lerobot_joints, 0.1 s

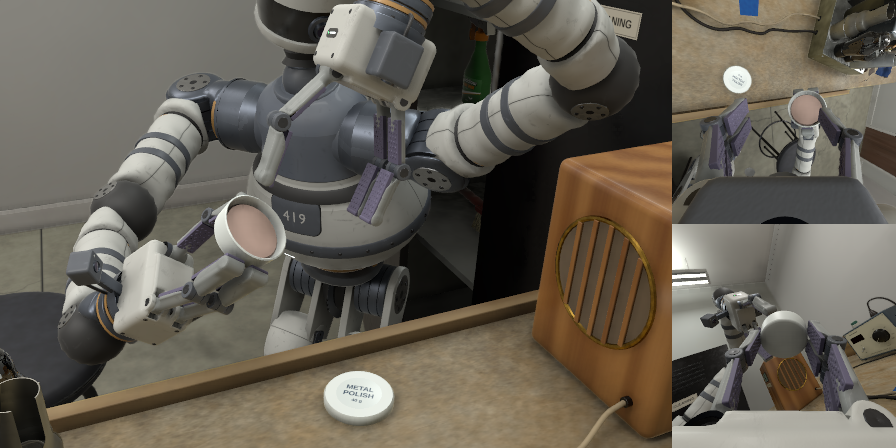R joints 91 -10 112 36 15 -62 103, 499 197 1106, -9 78 62, 76 46 -46, 58. L joints -20 131 -103 84 114 92 -92, 456 255 1150, 46 -18 -87, 66 -59 47, 87. Torso joints 406. Camera 903 508 1378, -79 -42 -45, -47 88 0
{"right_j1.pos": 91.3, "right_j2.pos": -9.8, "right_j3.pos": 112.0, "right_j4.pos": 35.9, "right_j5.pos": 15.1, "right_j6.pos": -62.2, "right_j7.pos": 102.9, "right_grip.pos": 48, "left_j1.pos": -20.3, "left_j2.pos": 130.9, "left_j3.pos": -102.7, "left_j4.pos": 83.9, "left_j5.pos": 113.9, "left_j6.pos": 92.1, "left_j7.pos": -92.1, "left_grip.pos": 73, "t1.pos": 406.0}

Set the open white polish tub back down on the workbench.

{"right_j1.pos": 91.3, "right_j2.pos": -9.8, "right_j3.pos": 112.0, "right_j4.pos": 35.8, "right_j5.pos": 15.1, "right_j6.pos": -62.2, "right_j7.pos": 102.9, "right_grip.pos": 40, "left_j1.pos": -21.7, "left_j2.pos": 133.2, "left_j3.pos": -100.9, "left_j4.pos": 79.8, "left_j5.pos": 116.1, "left_j6.pos": 89.2, "left_j7.pos": -90.6, "left_grip.pos": 73, "t1.pos": 406.0}
